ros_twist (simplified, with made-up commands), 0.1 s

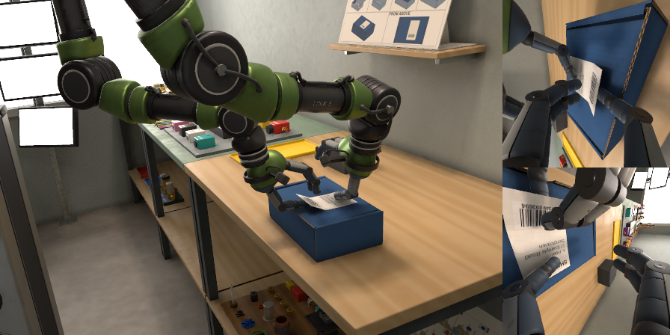R 564 37 929, -11 81 -57, -8 57 82, 79, tips 0 -48 145, 12 48 146, -12 48 147. L 494 11 906, 78 3 -62, -62 -3 -78, 20, tips 0 22 145, 12 -15 146, -12 -15 146. Base. Camera 129 -853 1301, 26 91 -33, 95 -30 -9

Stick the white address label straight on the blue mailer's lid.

right_twist: {linear: {x: 0.000, y: 0.000, z: 0.000}, angular: {x: 0.00, y: 0.00, z: 0.00}}
right_gripper: {position: 0.085}
right_thumb: {thumb_x: 0.000, thumb_y: 0.000, thumb_z: 0.000}
right_index: {index_x: 0.000, index_y: 0.000, index_z: 0.000}
right_middle: {middle_x: 0.000, middle_y: 0.000, middle_z: 0.000}
left_twist: {linear: {x: 0.005, y: 0.000, z: 0.006}, angular: {x: 0.00, y: 0.00, z: 0.00}}
left_gripper: {position: 0.023}
left_thumb: {thumb_x: 0.000, thumb_y: 0.000, thumb_z: 0.000}
left_index: {index_x: 0.000, index_y: 0.000, index_z: 0.000}
left_middle: {middle_x: 0.000, middle_y: 0.000, middle_z: 0.000}
cmd_vel: {linear: {x: 0.000, y: 0.000}, angular: {z: 0.00}}
